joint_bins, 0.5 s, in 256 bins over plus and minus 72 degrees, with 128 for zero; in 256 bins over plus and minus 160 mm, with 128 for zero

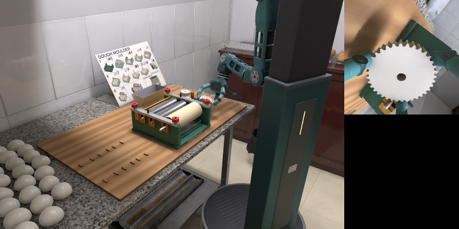R joints 4 -11 109 21 -105 -118, 245 138 86, -38 79 -48, -28 40 87, 81, tips 0 -49 152, 43 25 152, -42 24 152. Torso joints 715. Base. Camera -788 871 644, 80 -41 -44, -47 -89 -1

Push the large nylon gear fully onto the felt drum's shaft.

143 132 90 165 132 107 115 128 128 128 128 128 128 128 128 128 128 128 128 128
